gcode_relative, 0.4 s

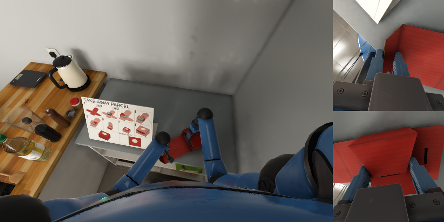R 423 -229 921, -2 7 -100, 30 -95 -8, 76. L 340 3 880, -4 12 -99, 30 -95 -13, 22. Base. Camera 98 -8 1753, 53 -7 -85, -14 -99 0

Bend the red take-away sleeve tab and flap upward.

T1 G91 G1 X0.0 Y0.0 Z0.0 A0.0 B0.0 C0.0 S66.6
T2 G91 G1 X8.6 Y-23.7 Z2.3 A11.3 B3.5 C0.4 S21.9
